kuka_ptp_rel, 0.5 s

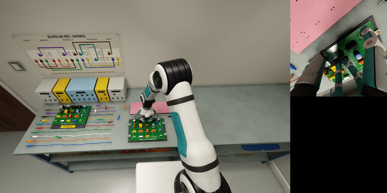R joints -17 46 107 0 27 -163, 541 150 68, 0 0 -100, -100 0 0, 11, tips 0 -14 146, 89 -29 145, 7 11 146, -8 11 146, -90 -29 145. Torso joints 828. Base. Camera 21 185 921, 66 -3 -75, -4 -100 0

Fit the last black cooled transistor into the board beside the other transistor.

PTP_REL {A1 0.03, A2 1.98, A3 -0.81, A4 0.02, A5 -1.17, A6 -0.05}
GRIP(0.0)
SET_ring({ring_x -1.9, ring_y -1.4, ring_z 0.8})
